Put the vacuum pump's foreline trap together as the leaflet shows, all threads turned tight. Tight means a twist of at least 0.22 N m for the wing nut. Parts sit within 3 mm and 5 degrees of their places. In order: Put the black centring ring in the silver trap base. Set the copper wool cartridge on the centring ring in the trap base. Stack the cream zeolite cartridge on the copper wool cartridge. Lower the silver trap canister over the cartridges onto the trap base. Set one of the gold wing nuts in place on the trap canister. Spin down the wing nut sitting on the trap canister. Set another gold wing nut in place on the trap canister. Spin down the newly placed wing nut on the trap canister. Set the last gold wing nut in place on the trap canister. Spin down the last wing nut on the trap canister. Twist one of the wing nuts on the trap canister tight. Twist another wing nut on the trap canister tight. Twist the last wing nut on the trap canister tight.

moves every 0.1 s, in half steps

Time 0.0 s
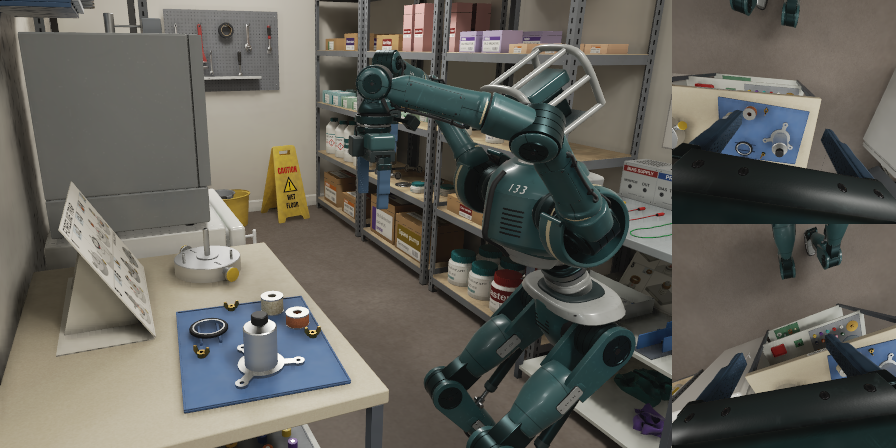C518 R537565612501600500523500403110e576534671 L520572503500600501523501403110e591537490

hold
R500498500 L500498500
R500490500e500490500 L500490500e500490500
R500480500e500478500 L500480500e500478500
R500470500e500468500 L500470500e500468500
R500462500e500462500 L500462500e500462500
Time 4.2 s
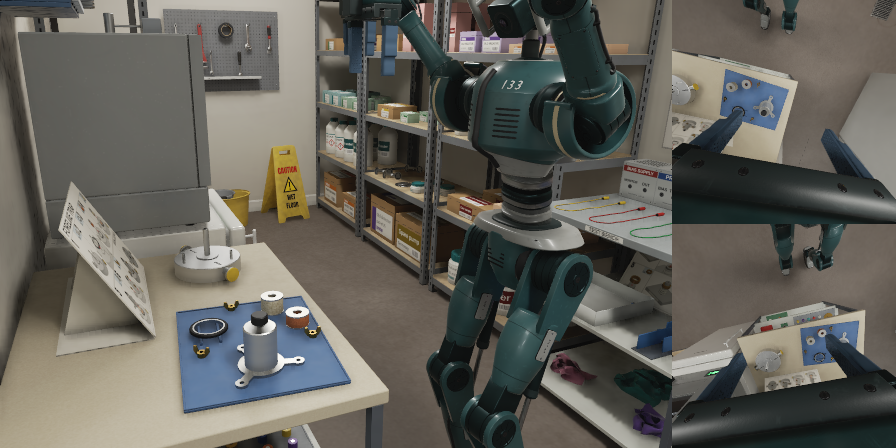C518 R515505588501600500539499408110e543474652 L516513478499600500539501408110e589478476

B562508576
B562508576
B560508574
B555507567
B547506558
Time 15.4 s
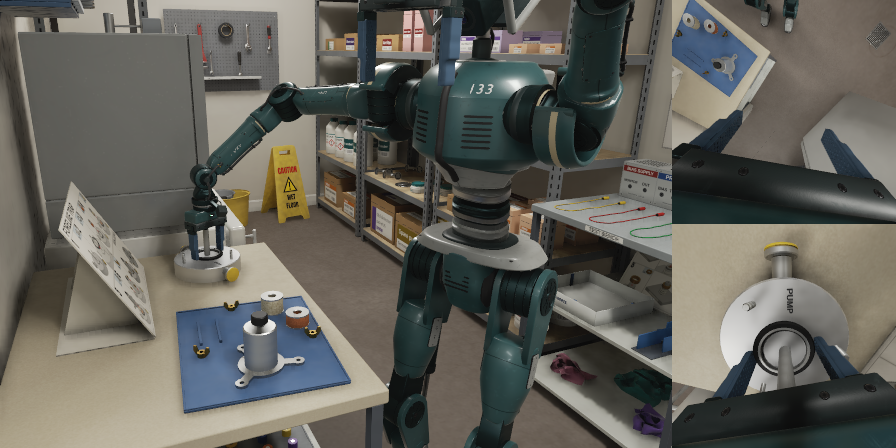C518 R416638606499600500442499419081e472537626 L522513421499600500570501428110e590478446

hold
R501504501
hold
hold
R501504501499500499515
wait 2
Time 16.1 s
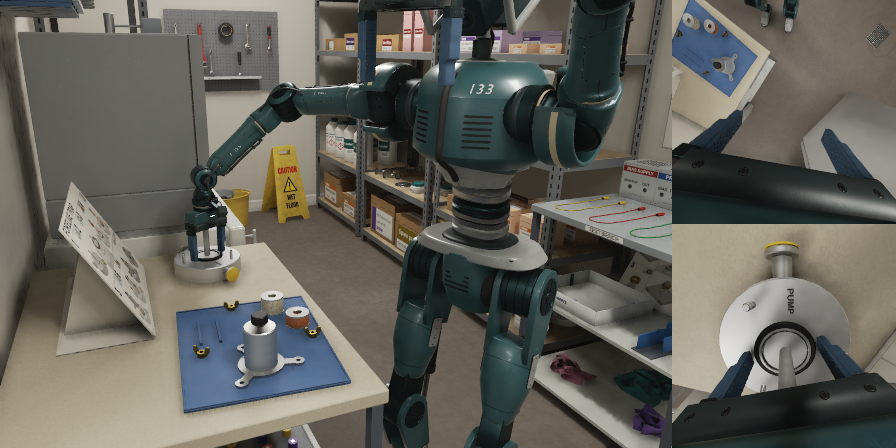C518 R417638606500600499442499419089e472537625 L522513421499600500570501428110e590478446

hold
hold
hold
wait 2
R500488500
R501476499
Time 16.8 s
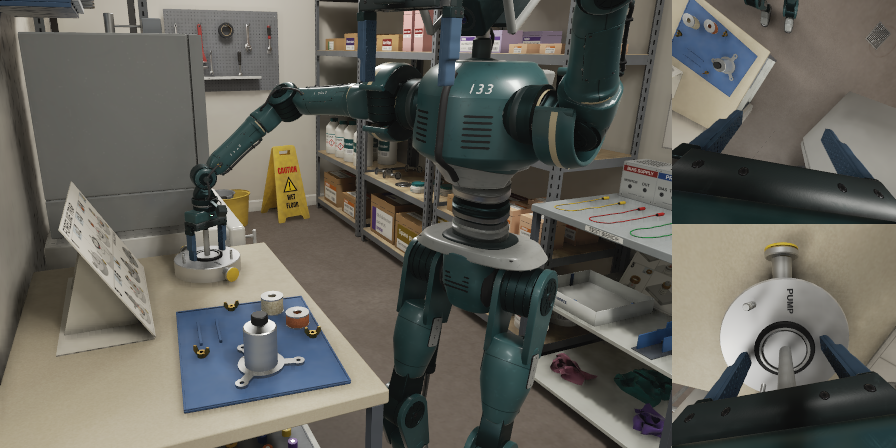C518 R416637606500600499442499419096e472537626 L522513421499600500570501428110e590478446

R510464487500498500500
R524460471500494500497
R544464448500490500500
R563472424500486500500
R580484405500484500497
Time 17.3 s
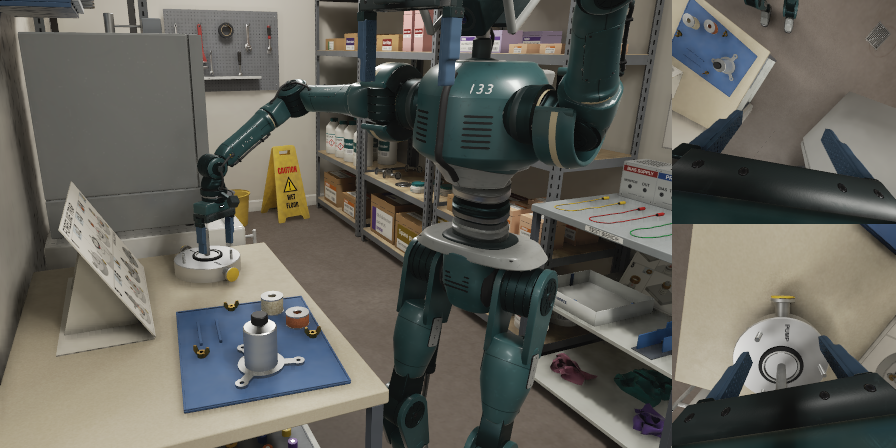C518 R425629596500600499447499415093e478535632 L522513421499600500570501428110e590478446

R589496394500480500494
R595504391500480497500
R595506388500480497496
R595506391499480499500
R595506391499478499497e457504444
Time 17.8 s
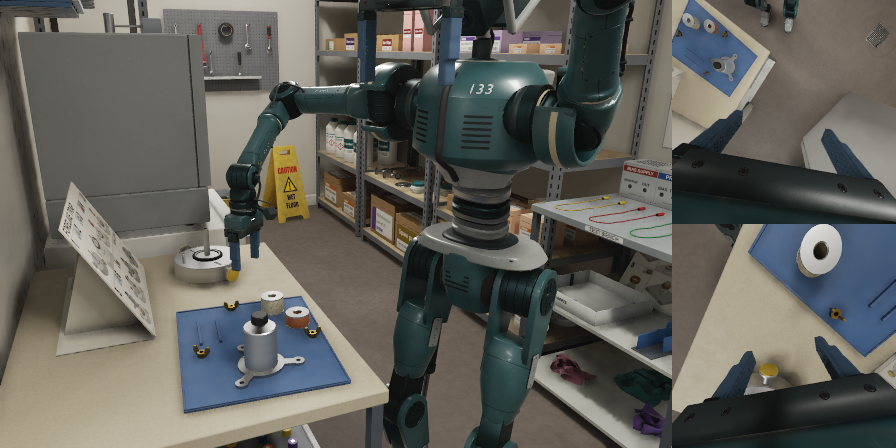C518 R450630565500600500465500406080e473536627 L522513421499600500570501428110e590478446

R596506392499480499500
R593504389499480499497
R595506394500480497500
R592506394500480500500e456514384
R583508405500482500500
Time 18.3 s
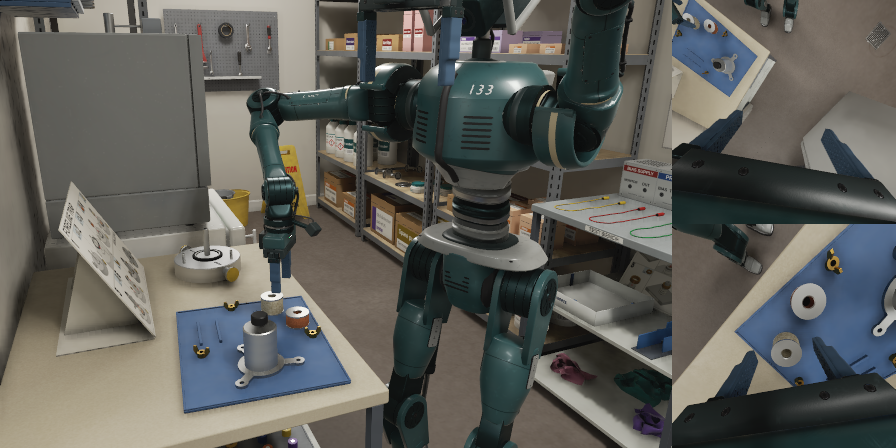C518 R473631536499600500482500402077e460539603 L522513421499600500570501428110e590478447

R570510417500484500497
R552514441499488499500
R530518462499492499500
R514518483
R504516493
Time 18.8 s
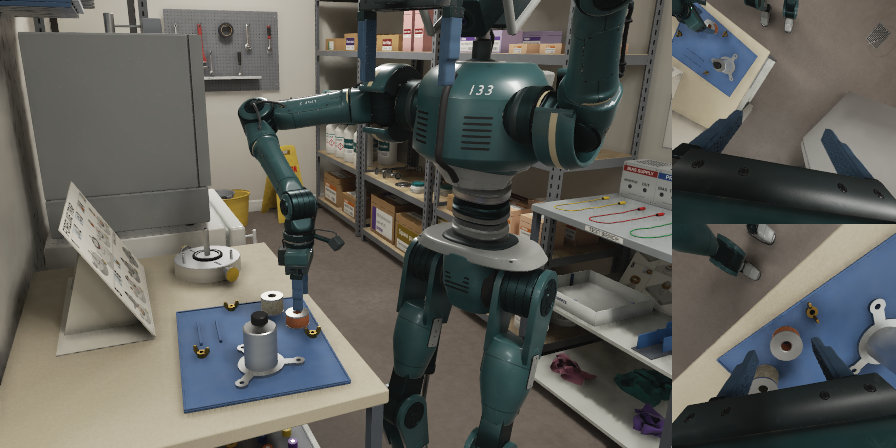C518 R482635525500600500490500401074e457543585 L522513421499600500570501428110e590478447

R500512500
R499508501
R500504500
R500502500
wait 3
R497502500
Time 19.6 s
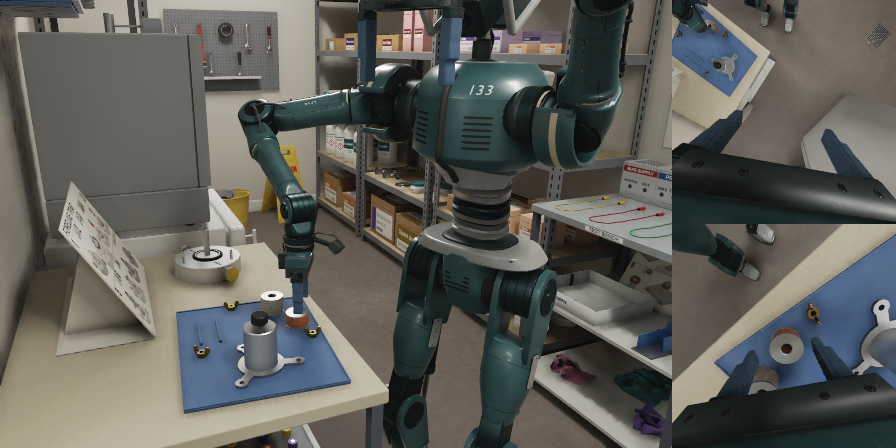C518 R483637525500600500490500401074e458544584 L522513421499600500570501428110e590478447

R496504499
R493508499
R492514500
R492522500
R494528500
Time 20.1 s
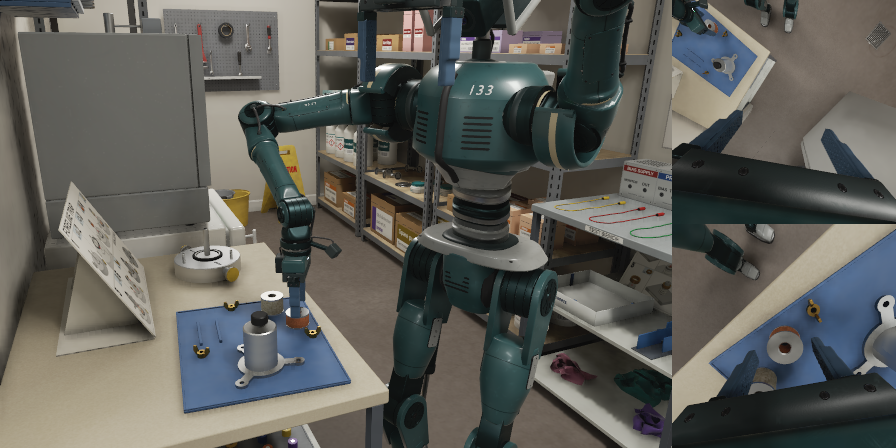C518 R481639525500600500490500401074e458545584 L522513421499600500570501428110e590478447

R497530500
R499526499
R500518500
R500510500
hold
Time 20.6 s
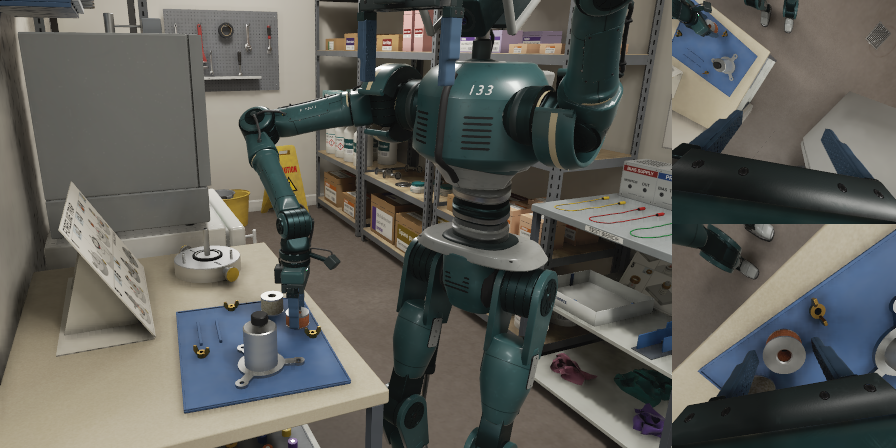C518 R480645525500600500490500401074e458548582 L522513421499600500570501428110e590478447

R500502500
R500500500500500500465
hold
hold
hold
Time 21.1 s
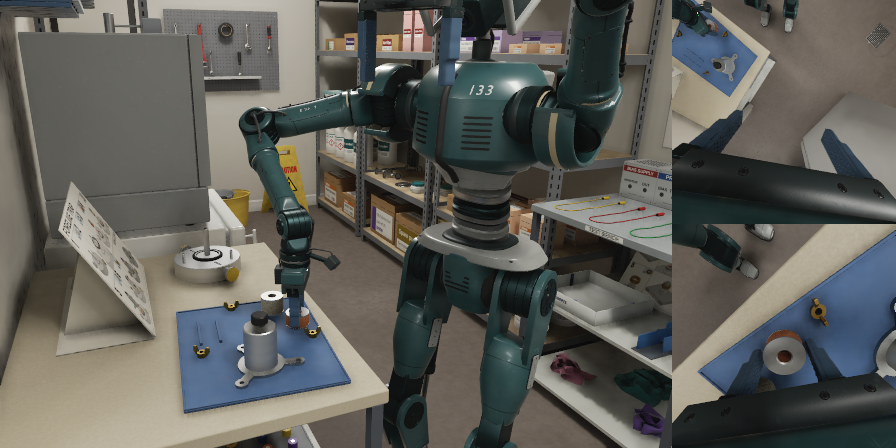C518 R480646525500600500490500401055e458549582 L522513421499600500570501428110e590478447

hold
hold
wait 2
R500490500
R499478501
R496456504
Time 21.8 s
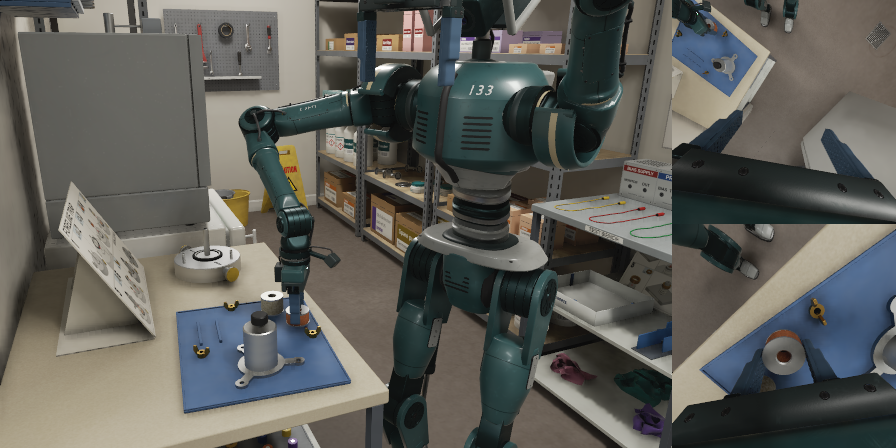C518 R480644525500600500490500401051e458548583 L522513421499600500570501428110e590478447

R489440511500502500500e497464525
R476432527500506500500
R460434548500510500500
R441446571500514500500
R427456588500516500500
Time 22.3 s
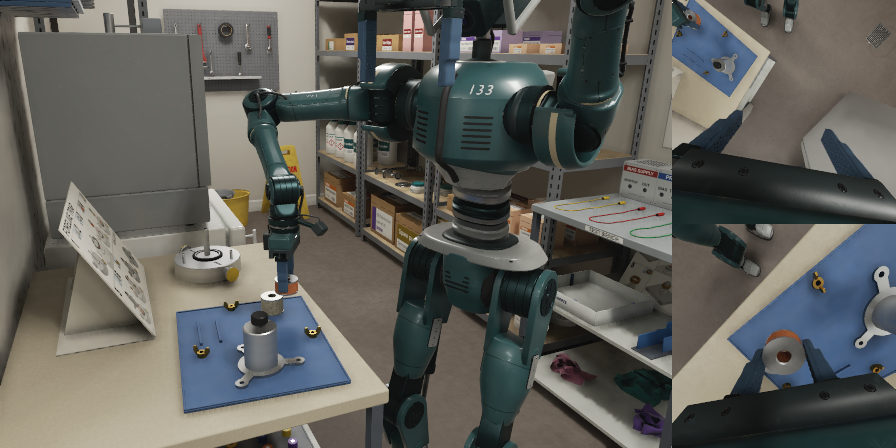C518 R472628534500600499483499401051e459538600 L522513421499600500570501428110e590478447

R420466598500518500500
R415470602500520500500
R413472602501520501500
R414472604501518501500
R414472604501518501500
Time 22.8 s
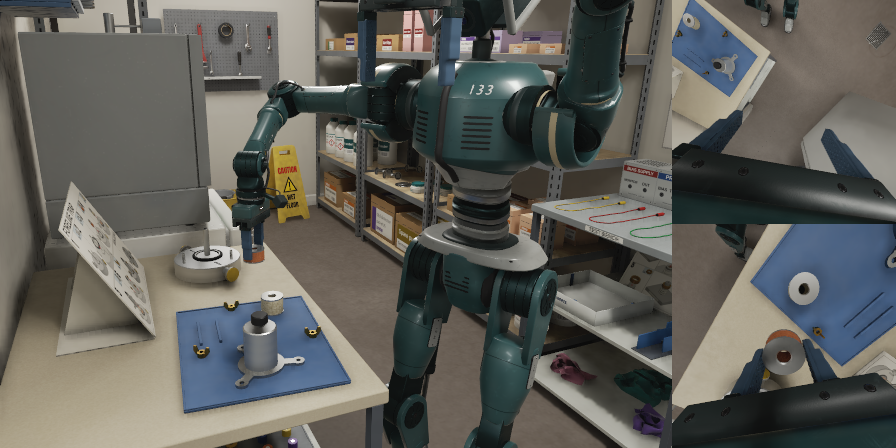C518 R452619561500600499467499406051e473535627 L522513421499600500570501428110e590478447

R414472604501520501500
R411470604501520501500
R413470602500520500500
R414472604500520500500
R417474604501518501500e517504512
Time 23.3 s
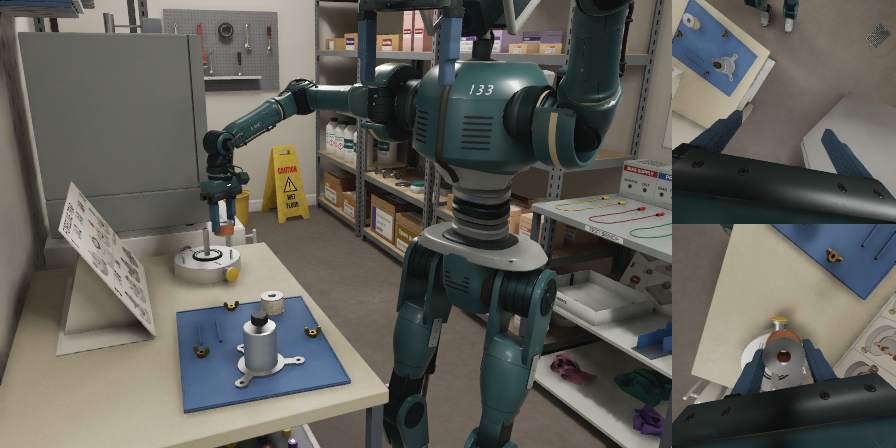C518 R430612589501600498451499413051e483534637 L522513421499600500570501428110e590478447

R427480591501516501500e507504504
R438486574501514501500e499502496
R457496550501510501500e493500493
R474506531501506501500
R489514514
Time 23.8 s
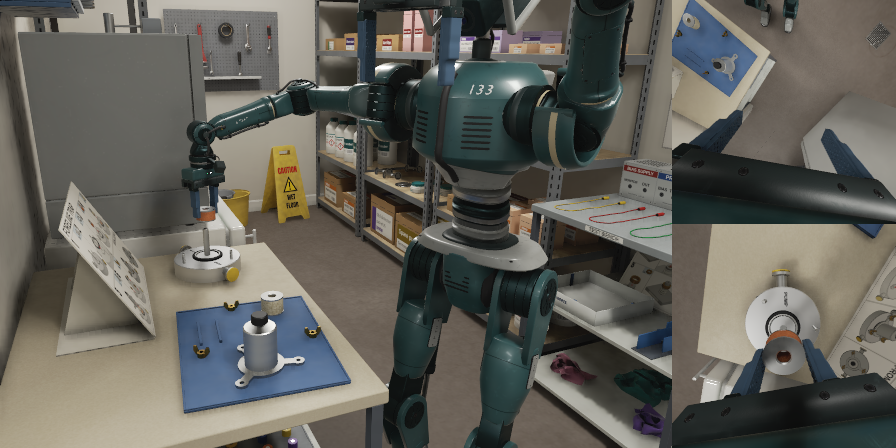C518 R417609606500600498442498419051e482535637 L522513421499600500570501428110e590478447

R496516504
R499512499
R501508499
hold
hold
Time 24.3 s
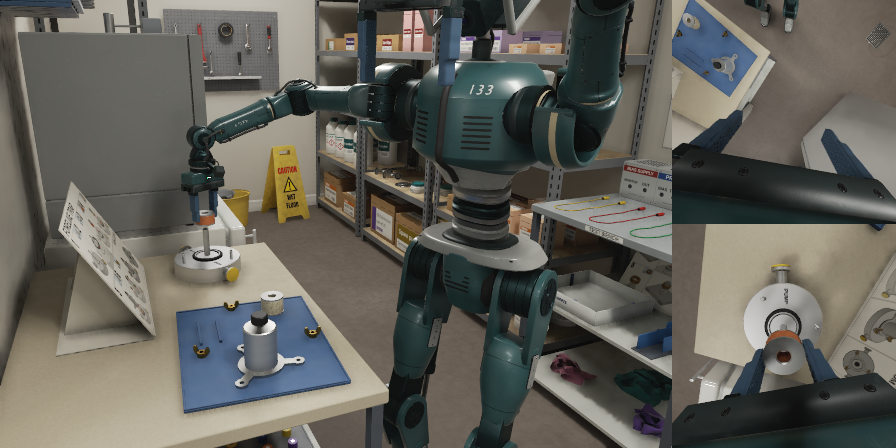C518 R416612606500600499442499419051e482535636 L522513421499600500570501428110e590478447

hold
R499502499
R499506499500500497500
R500512500
R500520500
R500530500
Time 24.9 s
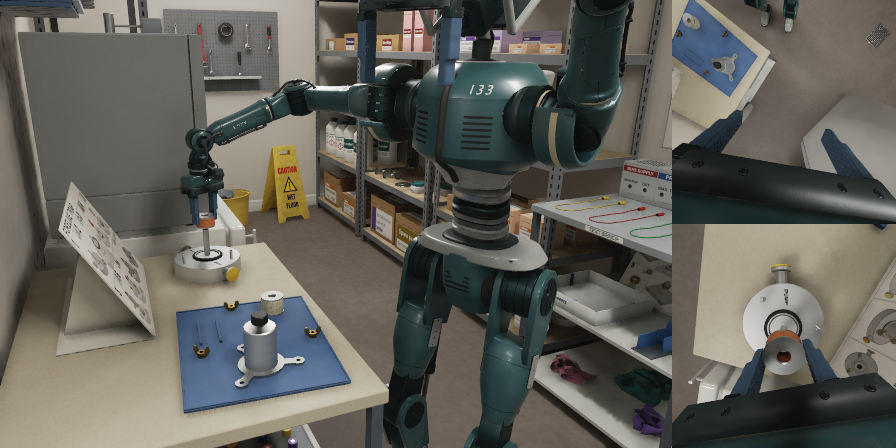C518 R416615606501600498442499419051e480535635 L522513421499600500570501428110e590478447

R501538499
R501546499
R501552501
R501556501
R503554500
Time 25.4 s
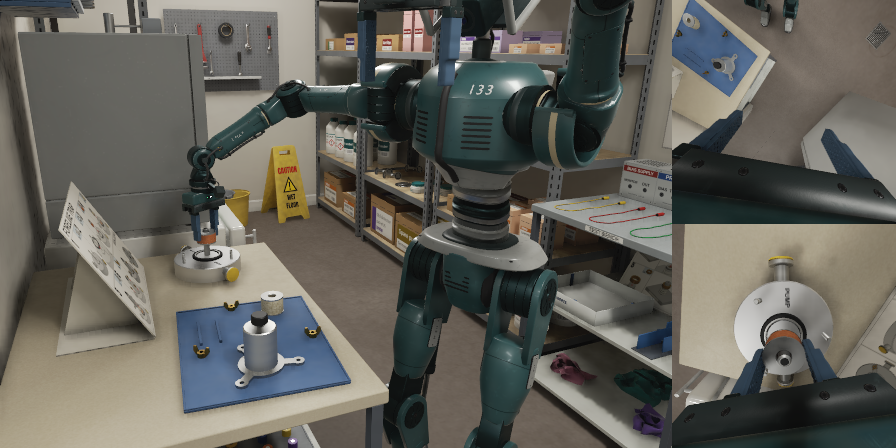C518 R416627606501600498442499419051e476535631 L522513421499600500570501428110e590478447

R501546499501500499500
R501536499
R503522500
R503512500
hold
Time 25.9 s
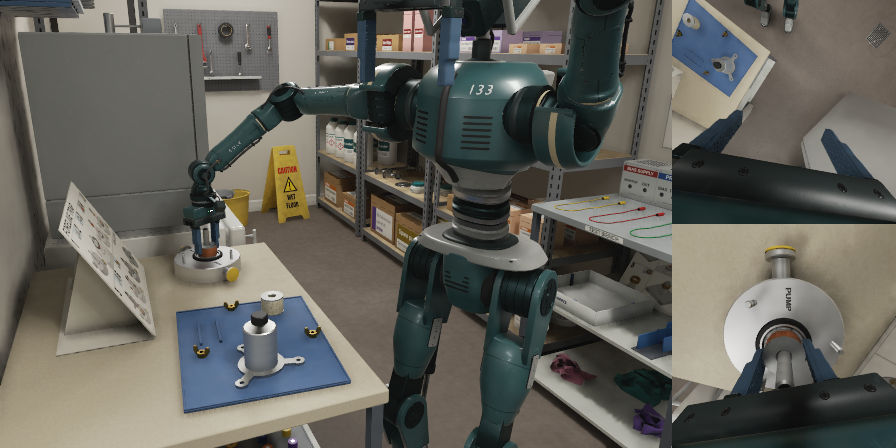C518 R416635606501600499441500419051e473537627 L522513421499600500570501428110e590478447

hold
hold
R501502499499500499515
hold
R500500500500500500500
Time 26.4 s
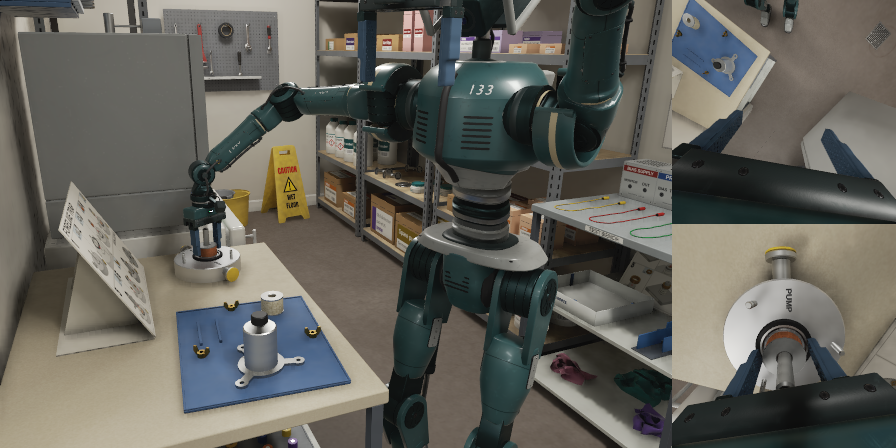C518 R416635606502600498441499419066e473537627 L522513421499600500570501428110e590478447

hold
hold
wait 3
R500490500
R501478499
R506458492
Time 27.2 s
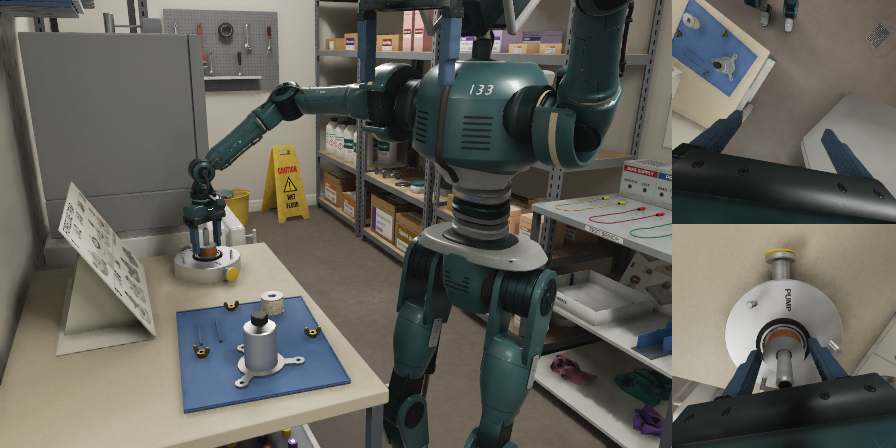C518 R416633606501600498441499419066e474536628 L522513421499600500570501428110e590478447

R514444483
R530444459
R549456438500500500503
R567476415
R580496402
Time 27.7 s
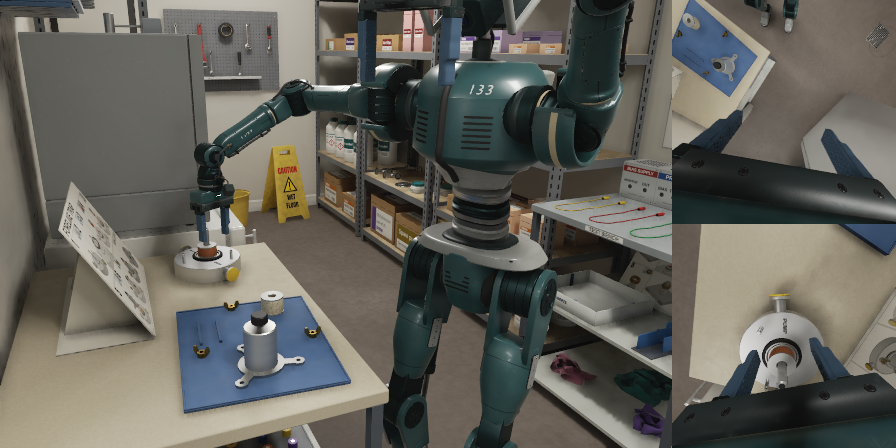C518 R426621594501600499441500419069e480535634 L522513421499600500570501428110e590478447

R589512394
R588516392
R589518391
R589518391499500499504
R590516392e451504436
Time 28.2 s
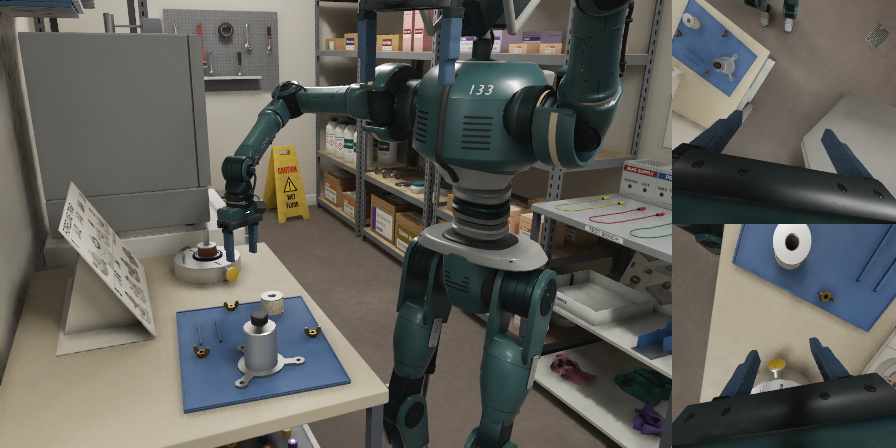C518 R447625566500600500442500419069e473536627 L522513421499600500570501428110e590478447

R589516394
R578516405500500500500
R567520423
R546520444
R530522465
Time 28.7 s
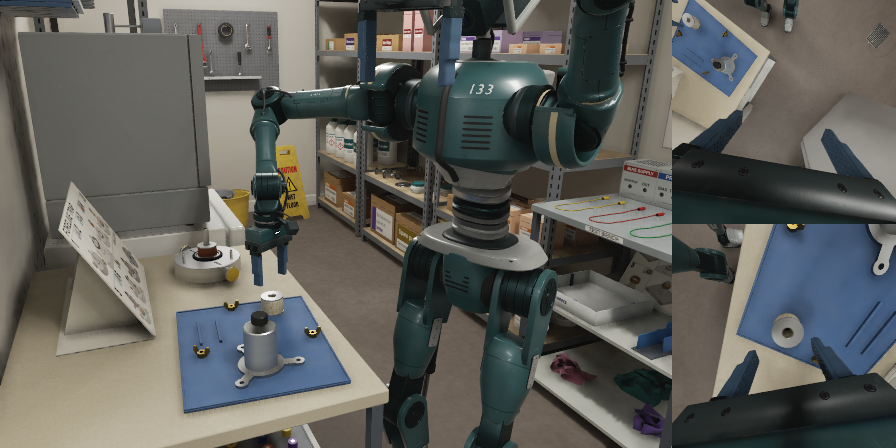C518 R465630543500600500442500419073e462539608 L522513421499600500570501428110e590478446

R513520485
R504518496
R500512500
R499508501
hold
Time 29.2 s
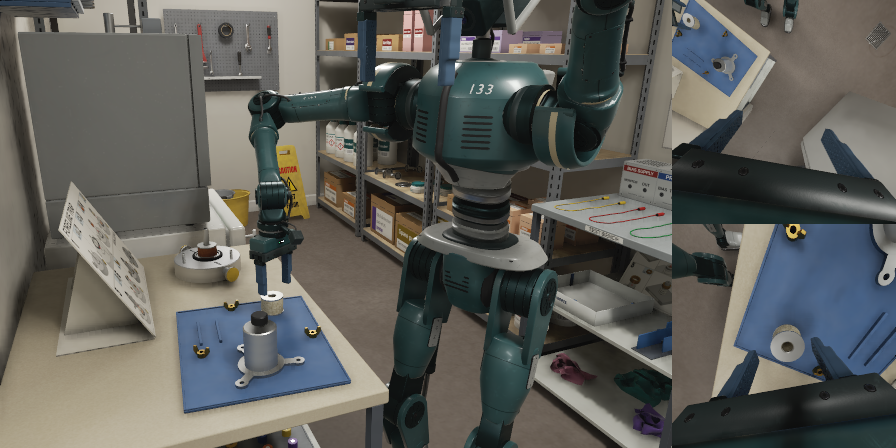C518 R467634541500600500442500419073e461541604 L522513421499600500570501428110e590478446

R500502500
hold
hold
R497500500
R496504501
R494510500
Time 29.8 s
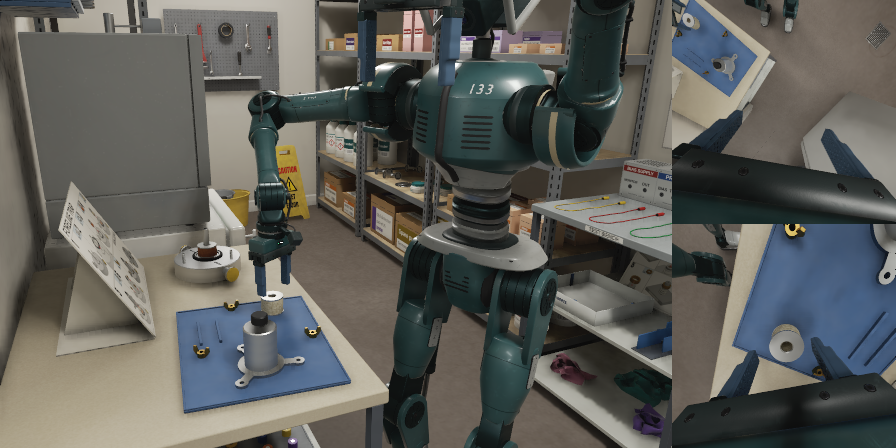C518 R466635541500600500442500419073e461541604 L522513421499600500570501428110e590478446

R494518500
R493526499
R494532500e495504480
R497534500e496510482
R500528500e497510486
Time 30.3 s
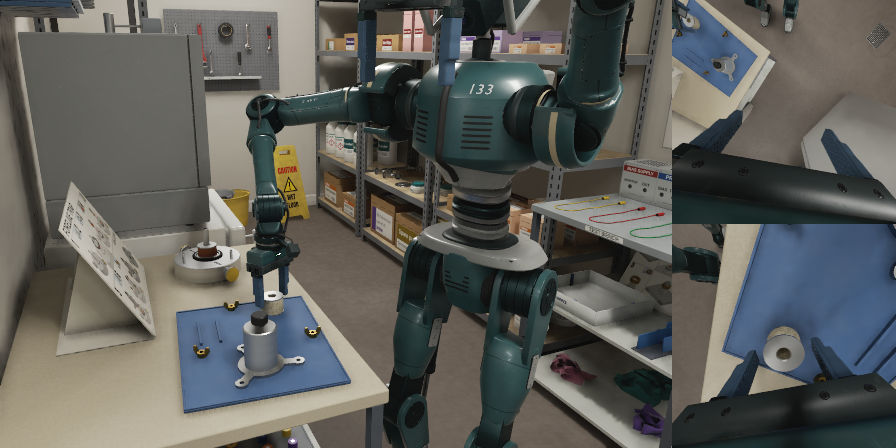C518 R465642541500600500442500419073e460543601 L522513421499600500570501428110e590478446

R500520500
R500512500
hold
hold
hold
R500500500500500500466
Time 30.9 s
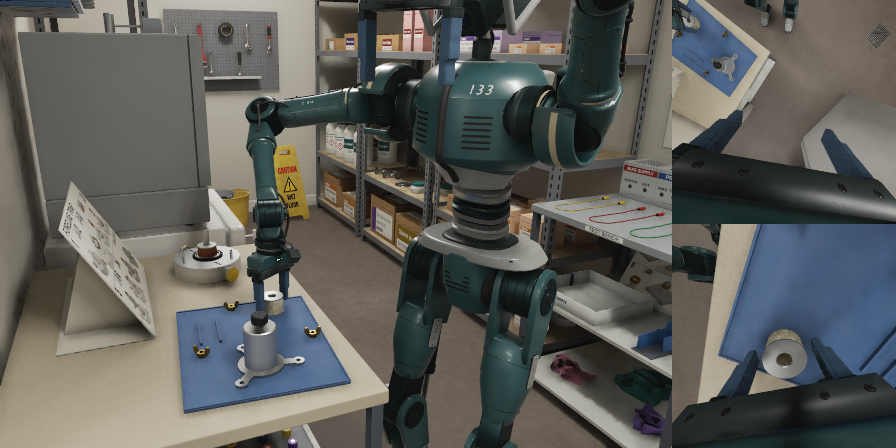C518 R465645541500600500442500419073e460544600 L522513421499600500570501428110e590478447

hold
hold
hold
hold
hold
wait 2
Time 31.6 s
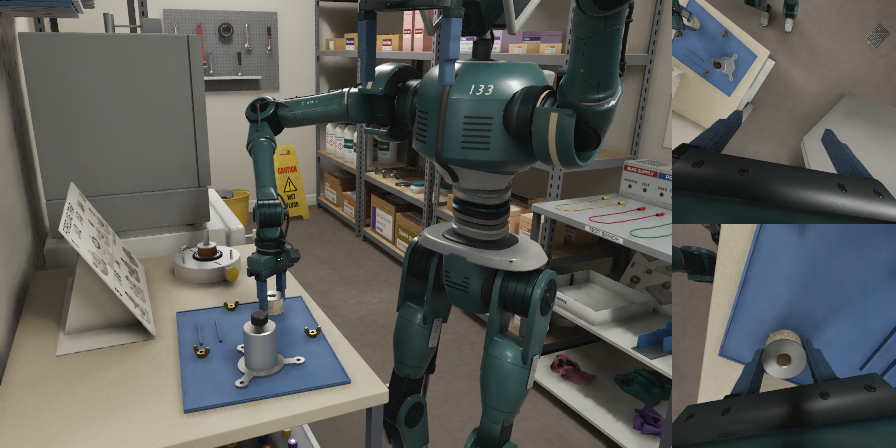C518 R465645541500600500442500419051e460544600 L522513421499600500570501428110e590478447

R499490501
R494480506
R483464520
R470454538
R451448559
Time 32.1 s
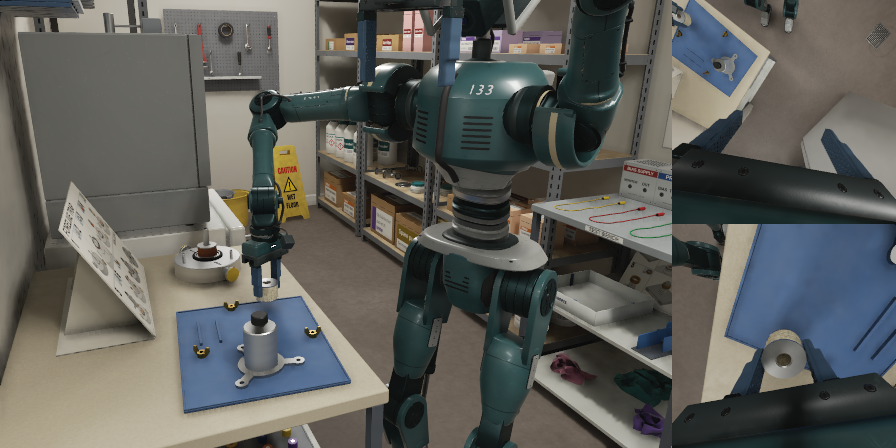C518 R461637546500600500442500419051e462540606 L522513421499600500570501428110e590478447

R437448578
R427450591
R422450598
R421450599500500503500
R421452599
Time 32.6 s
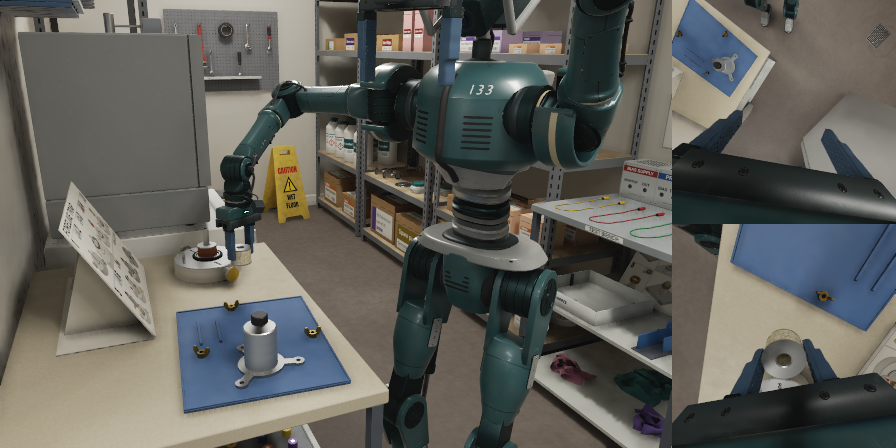C518 R443623571500600499442499419051e474535628 L522513421499600500570501428110e590478447

R420452601
R420452601
R420452598
R421454597
R433462585
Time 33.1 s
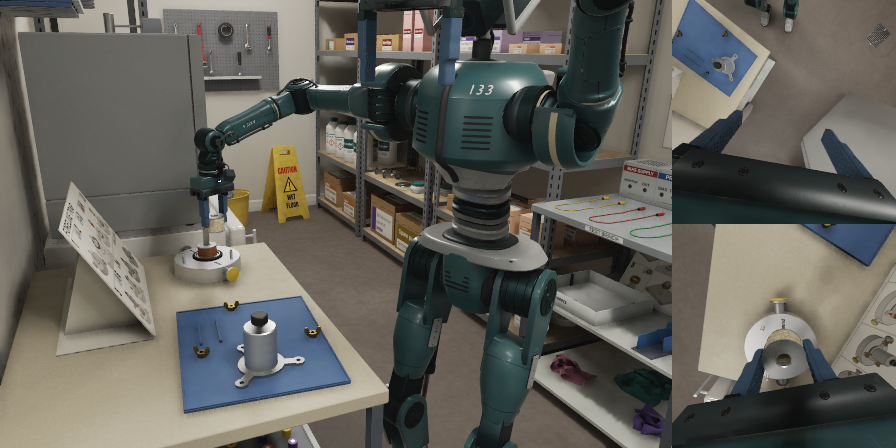C518 R423611597501600498442499419051e482534637 L522513421499600500570501428110e590478447

R444472571
R461486549
R477500531
R490512513
R497516503
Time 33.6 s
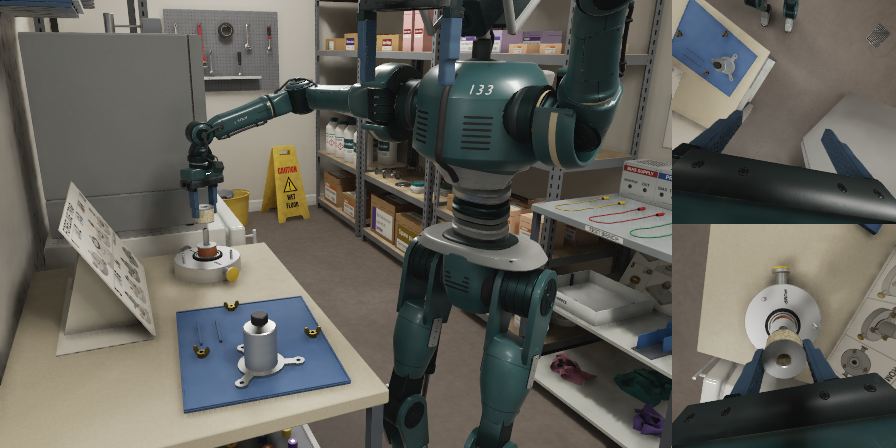C518 R416610606500600498442499419051e482534636 L522513421499600500570501428110e590478447

R499512499
R500508500
hold
hold
hold
R500502500
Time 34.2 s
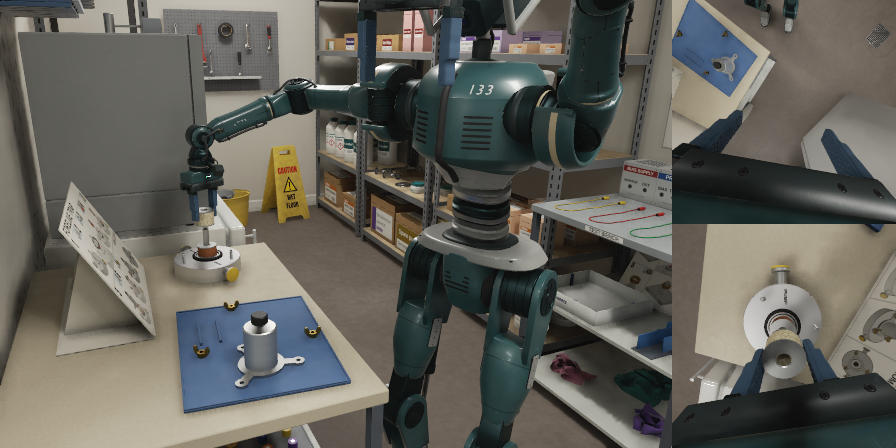C518 R416611606500600498442499419051e481534636 L522513421499600500570501428110e590478447

R500506500
R503512500501500499500
R503518500
R500526500
R500534500
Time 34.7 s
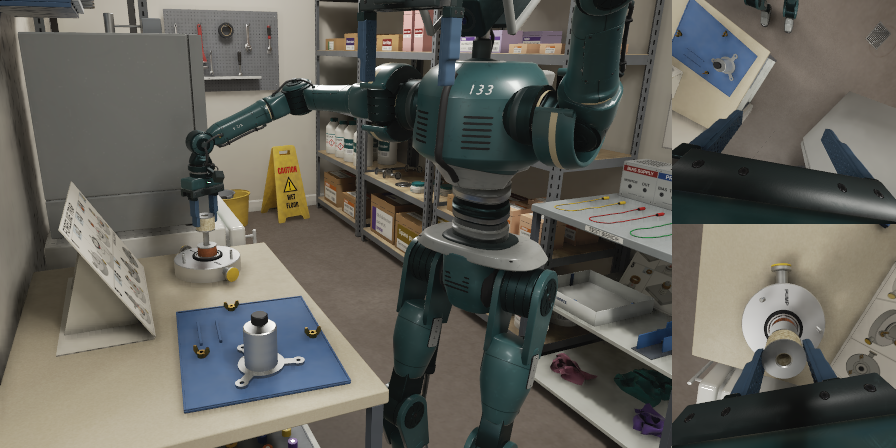C518 R416616606501600499442500419051e480534635 L522513421499600500570501428110e590478447

R500540500
R500542500
R501538499
R500532500
R501520501
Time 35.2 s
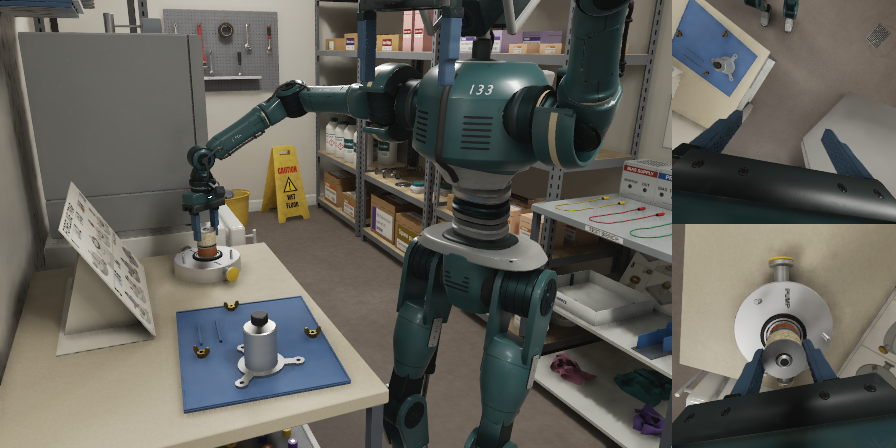C518 R416626606501600499442500419051e477535631 L522513421499600500570501428110e590478447

R501510499
hold
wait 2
R501502499499500499515
hold
hold
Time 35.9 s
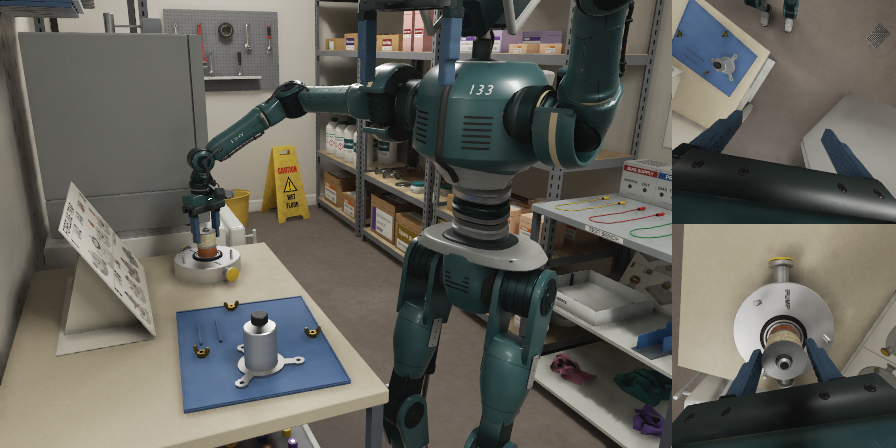C518 R416627606501600498442500419063e476535631 L522513421499600500570501428110e590478447

hold
hold
hold
R499490501
R500478500
R501458496
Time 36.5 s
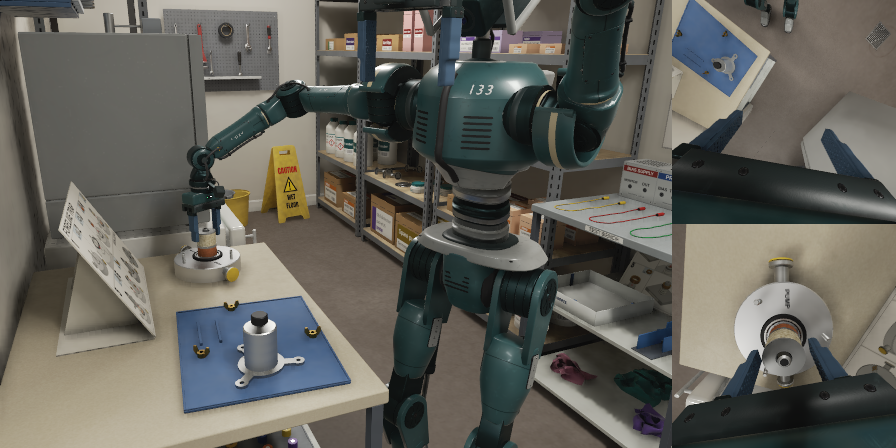C518 R416625606501600498442499419066e477535632 L522513421499600500570501428110e590478447

R504442490
R513438470500502500500
R523446447500504500503
R535462416501506499500
R545480394501508499500
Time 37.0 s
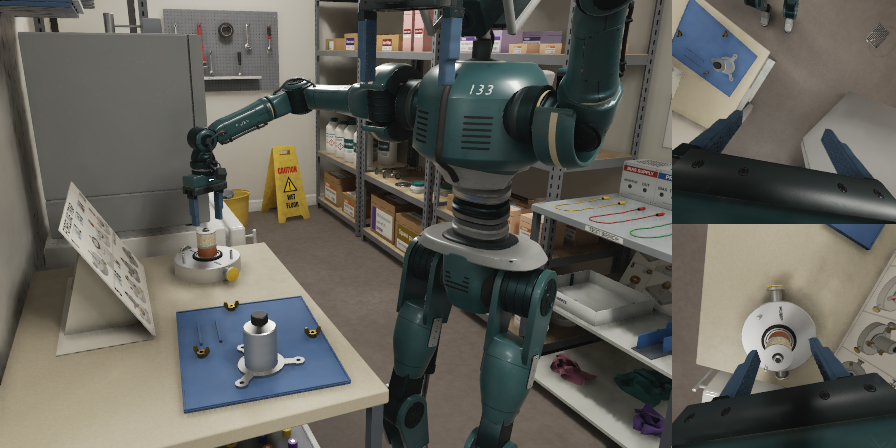C518 R421611596501600499440500420069e480534635 L522513421499600500570501428110e590478447

R552494379500508500500
R555500376500508500504
R555502373499508499500
R557502375499510499500e455504446
R557502375500510500500e454500436
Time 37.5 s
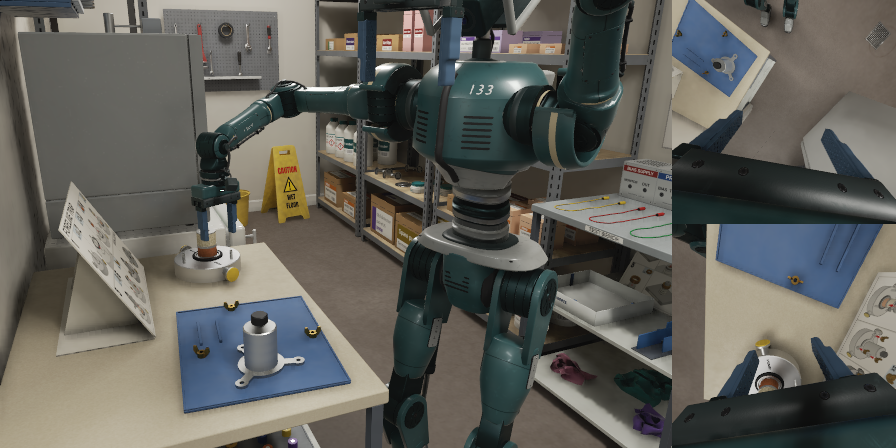C518 R434611564501600500434500425073e471535625 L522513421499600500570501428110e590478447

R557500375500508500503e453498423
R555502376500508500500
R554502375499508499500
R557502375499508499500
R555502376500510500504
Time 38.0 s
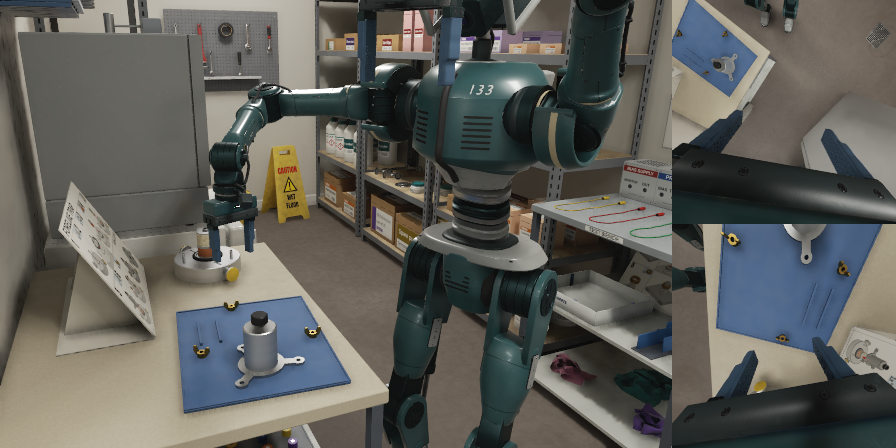C518 R446611534501600500429500430076e460536601 L522513421499600500570501428110e590478447

R555502376500510500500
R554502375500508500500
R554502375499508501500e497502377
R552502379499508501503
R547504393499508501500
